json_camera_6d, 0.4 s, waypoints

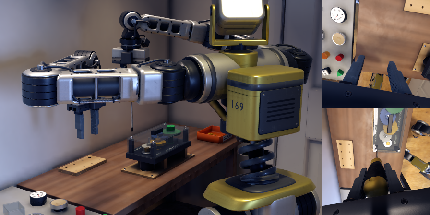R -97 -71 1602, 0 97 24, 95 7 -29, 33. L -215 72 1448, 0 97 24, 60 -19 78, 46. Base. Camera 600, 0 -97 -24
{"right": {"position": [-0.097, -0.071, 1.602], "rotation": [0.298, -0.228, 0.927, 0.954, 0.075, -0.289], "gripper": 0.033}, "left": {"position": [-0.215, 0.072, 1.448], "rotation": [-0.799, -0.143, 0.584, 0.601, -0.187, 0.777], "gripper": 0.046}, "base": [0.000, 0.000, 0.000]}

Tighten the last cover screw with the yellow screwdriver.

{"right": {"position": [-0.098, -0.062, 1.606], "rotation": [0.291, -0.231, 0.928, 0.957, 0.075, -0.281], "gripper": 0.023}, "left": {"position": [-0.215, 0.073, 1.448], "rotation": [-0.799, -0.142, 0.584, 0.601, -0.187, 0.777], "gripper": 0.046}, "base": [0.000, 0.000, 0.000]}
